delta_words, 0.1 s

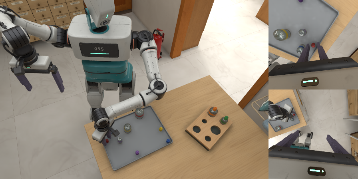R -367 641 493, 0 100 0, -100 0 4, 128. L -140 999 414, 1 100 0, -46 0 -89, 34. Base. Camera 1871, 1 80 61, 100 -1 0

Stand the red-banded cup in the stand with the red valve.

L down 2 tipaway 0 B500500500
